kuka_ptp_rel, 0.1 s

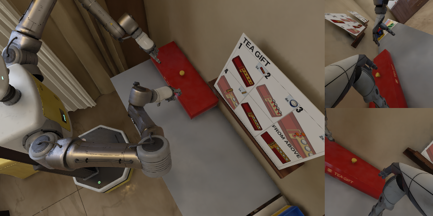R joints 91 56 -113 129 26 -72 121, 618 -141 190, 18 -1 -98, 98 -9 18, 104, tips 9 -10 133, 26 112 135, 7 112 135, -11 44 71. L joints 110 55 -135 110 78 8 7, 669 133 205, 25 -9 -96, -24 96 -15, 73, tips 9 10 133, 17 -112 134, 7 -47 80, -11 -43 71. Torso joints 759. Base. Camera 415 -573 1169, 14 37 -92, 87 -48 -6

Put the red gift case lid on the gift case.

L: PTP_REL {A1 -0.03, A2 0.00, A3 0.07, A4 0.01, A5 0.03, A6 -0.07, A7 -0.03}
L: GRIP(72.9)
